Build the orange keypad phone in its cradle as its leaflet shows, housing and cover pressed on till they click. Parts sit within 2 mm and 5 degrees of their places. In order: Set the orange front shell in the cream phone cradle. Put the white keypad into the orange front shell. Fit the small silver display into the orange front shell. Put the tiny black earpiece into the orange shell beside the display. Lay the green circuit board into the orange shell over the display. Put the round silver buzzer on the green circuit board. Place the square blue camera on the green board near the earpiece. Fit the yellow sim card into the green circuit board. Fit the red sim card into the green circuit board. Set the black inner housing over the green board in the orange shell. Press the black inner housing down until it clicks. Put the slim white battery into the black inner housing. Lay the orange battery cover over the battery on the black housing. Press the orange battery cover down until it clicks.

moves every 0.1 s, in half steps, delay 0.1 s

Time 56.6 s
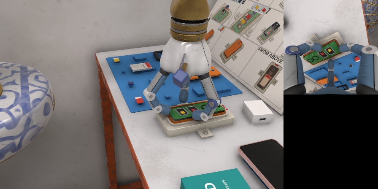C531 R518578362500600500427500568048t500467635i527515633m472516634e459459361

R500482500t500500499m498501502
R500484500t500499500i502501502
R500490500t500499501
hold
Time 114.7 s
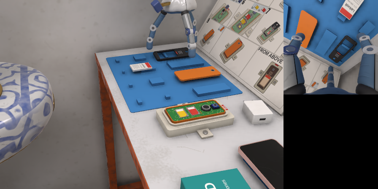C531 R524572433505599489469512594142t500421647i569540647m431540647e461471398

R500506506499508499500
R499506501
hold
hold
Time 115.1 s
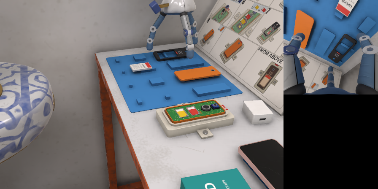C531 R523574434506599488473513595142t500421647i569540647m431540647e461473400

R500500500
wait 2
R501514499
R501528499
R501528499
R499522499
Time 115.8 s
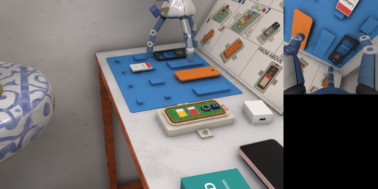C531 R524577434506599488473513595142t500421647i569540647m431540647e462474401

R499516499
R500508500
hold
hold
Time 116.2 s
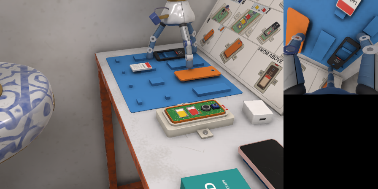C531 R524580434505599488473513595142t500421647i569540647m431540647e463475402

Rt500503500i498499500m502499500
Rt500509500i493496500m507496500
Rt500512500i490494500m510494500
Rt500508500i493496500m506497500
Rt500499501i498499501m501499501
hold
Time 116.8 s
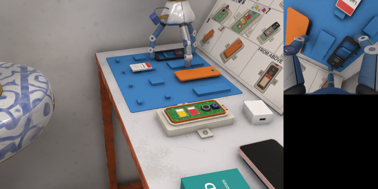C531 R524580434505599488473513595125t500432647i563535646m438535647e463475402

hold
Rt500501500i496499501m504499501
Rm504499500
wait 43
R500498500
R500494500
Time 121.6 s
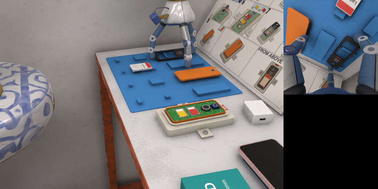C531 R524580434505599489473512595126t500430648i563536647m438535647e463475401

R500484500
R500476500e489490502
R500472500
R500472500
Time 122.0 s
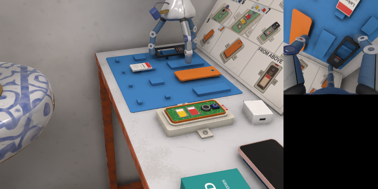C531 R524576434506599488473513596126t500430648i563535647m438535647e462474401

R500480500
R500490500
hold
hold
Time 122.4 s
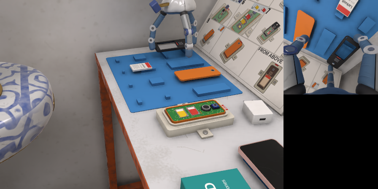C531 R524573434506599488473513595126t500430648i563536647m438535647e461472401

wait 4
R500498497
R501488483497500500500
R501476463
R502474435494500500500
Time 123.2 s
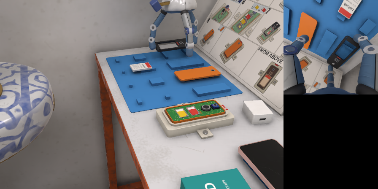C531 R524571431506599487473514595126t500430648i563536647m438535647e460472400

R504478414494500500500
R504484408494500500500
R503488404494498500500
R504492403494498500500
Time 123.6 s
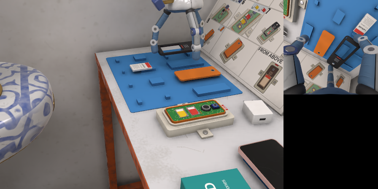C531 R525567413506598484473517595126t500430648i563535647m438535647e458465392

R504494403494500500500
R503498404494500500500
R504498405494500500500
R504500403494500500500
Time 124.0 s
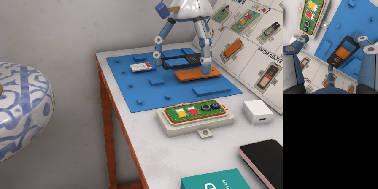C531 R526566391507598480472521594126t500430648i563535647m438535647e456461384

R504502403494500500500
R504504405493498501500
R504506411493498498500
R502508424493500498500
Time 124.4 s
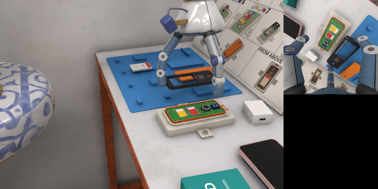C531 R527567369507597476471525593126t500430648i563535647m438535647e457459377

R500508439494500500500
R503512459494500500500
R501512475494500500500
R500508489
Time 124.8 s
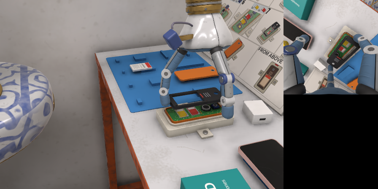C531 R527569357507596472472529591126t500430648i563535647m438535647e458459373

R500504497
R500502500
hold
R500500500
hold
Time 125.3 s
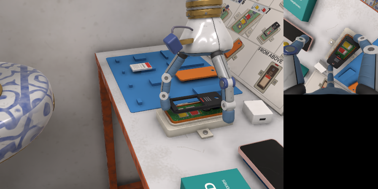C531 R527570356508595471472530591126t500430648i563535647m438535647e459460374

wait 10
R500508500
R499514499
R499514499
R499510499
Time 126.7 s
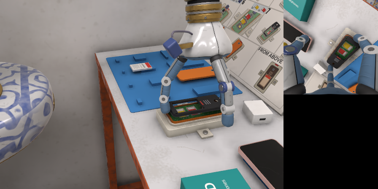C531 R527572356507595471472530591126t500430648i563535647m438535647e460460374

R500506500
R500504500
hold
Rt500501500m503499501
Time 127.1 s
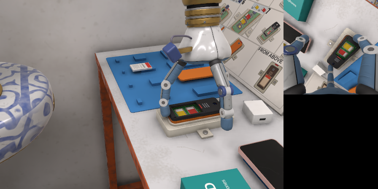C531 R527574356508595471472530591125t500430648i562535647m438535647e460461374

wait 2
Ri497499500
Rt500498499i499500500m501500500
Rt500494499i503502500m497503500
Rt500492499i506504499m494504499
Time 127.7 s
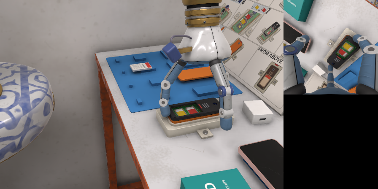C531 R527574356507596471472530591124t500431648i562535647m438534647e460461374

Rt500493499m495504499
hold
Ri501501500
hold
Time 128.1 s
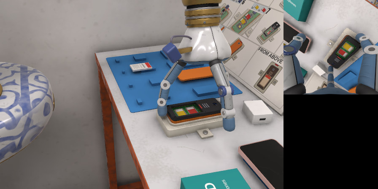C531 R527574356508595471472530591139t500422646i567539646m433539646e460461374

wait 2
Rt500499500i501501500m498501500
R500498500
R500494500
R500488500
R500484500
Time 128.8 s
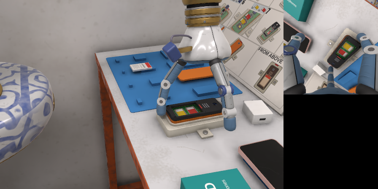C531 R527573356507595471472530591142t500421646i569540646m431540646e460461374

R500480500
R500478500501500501500
R500486500
R501494499
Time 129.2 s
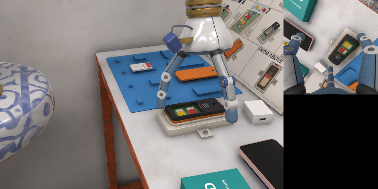C531 R527569356507596472472529591142t500421646i569540646m431540646e458459373

hold
hold
hold
R499502501503500500500t500507500i495497500m506497500
R499502501508500500500t500513500i490494500m510494500
